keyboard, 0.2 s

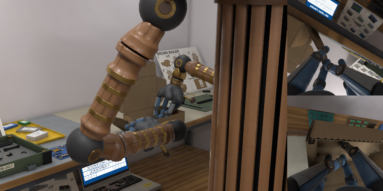R 100 583 1981, -30 95 -4, -94 -30 -18, 0, tips 0 26 162, 31 6 189, -1 34 190, -32 4 190. L -50 567 1703, -60 32 73, 1 92 -39, 0, tips 0 -28 160, 32 -5 190, -1 -36 190, -32 -4 190. Base. Camera 1412, 0 23 97, 100 -1 0

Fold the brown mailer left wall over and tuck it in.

L> d9 r25 w9 k9 e7 thumb 0 2 1 middle 0 0 -1
